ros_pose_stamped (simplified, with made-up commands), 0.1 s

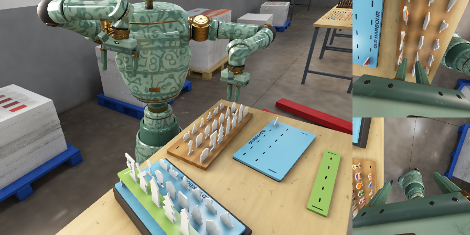R 438 -105 312, 2 -16 -99, -28 -95 15, 110. L 366 356 138, 0 0 -100, -65 -76 0, 22. Base. Camera 1323 88 627, -86 1 -52, 3 100 -3
right_pose: {position: {x: 0.4379, y: -0.1053, z: 0.3121}, orientation: {x: 0.986, y: -0.142, z: 0.023, w: 0.079}}
right_gripper: {position: 0.1100}
left_pose: {position: {x: 0.3664, y: 0.3564, z: 0.1382}, orientation: {x: -0.938, y: 0.345, z: 0.000, w: 0.001}}
left_gripper: {position: 0.0221}
base: {forward: 0.0000, left: 0.0000, turn_left: 0.000}

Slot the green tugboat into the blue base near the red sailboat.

right_pose: {position: {x: 0.4382, y: -0.1054, z: 0.3120}, orientation: {x: 0.986, y: -0.142, z: 0.023, w: 0.079}}
left_pose: {position: {x: 0.3552, y: 0.3035, z: 0.1258}, orientation: {x: -0.941, y: 0.337, z: 0.000, w: -0.003}}
base: {forward: -0.0002, left: 0.0002, turn_left: 0.000}
